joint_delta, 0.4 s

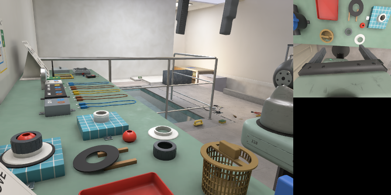R joints 93 -32 67 107 31 82 139, 420 8 314, 9 -1 -100, 15 -99 2, 110. Torso joints 442. Camera 711 369 283, -41 -87 -26, -91 42 3

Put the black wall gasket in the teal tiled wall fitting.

R624529627518590315504500
